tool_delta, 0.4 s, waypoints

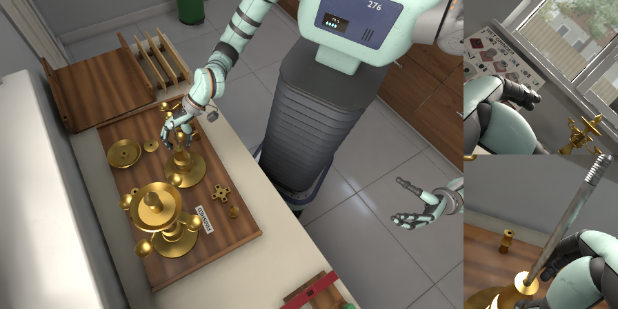R -137 671 407, 1 93 -36, -99 -4 -14, 34, tips 13 16 104, 18 63 105, 3 62 105. L 395 580 215, -92 -9 37, 37 9 93, 81, tips 13 10 103, 18 -89 104, 3 -89 105. Camera 829, 2 87 49, 100 -2 0

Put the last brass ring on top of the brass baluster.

R486499474500500500499t500500500i500500500m500500500 L500500500500500500500
